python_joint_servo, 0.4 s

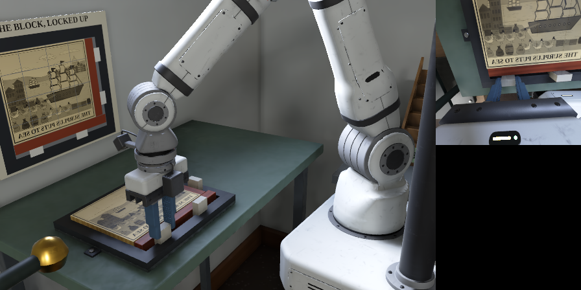R joints -57 16 119 -1 45 52, 302 365 47, 1 0 -100, 8 -100 0, 29. Torso joints 359. Base. Camera -201 803 461, 60 -71 -37, -78 -63 -4
arm.servo_j([-0.990, 0.281, 2.069, -0.010, 0.787, 0.914])
arm.gripper.move(0.029)
torso.move(0.359)
base.move(0.000, 0.000, 0.000)

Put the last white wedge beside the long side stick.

arm.servo_j([-0.989, 0.281, 2.069, -0.010, 0.788, 0.914])
arm.gripper.move(0.044)
